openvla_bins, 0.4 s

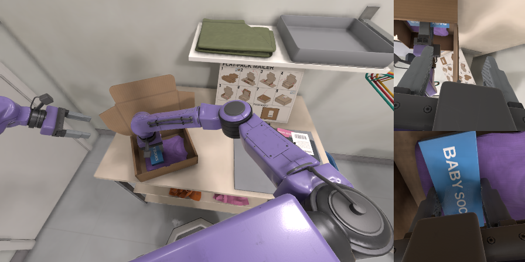R -200 96 736, 0 59 80, 94 -27 20, 55. L -434 -17 605, 65 19 73, -30 -83 48, 70. Base. Head -20 54. Camera 1470, 0 -59 -81

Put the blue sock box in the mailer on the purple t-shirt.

128 128 128 128 128 128 147 128 128 128 128 128 128 190 128 128 128 128 128
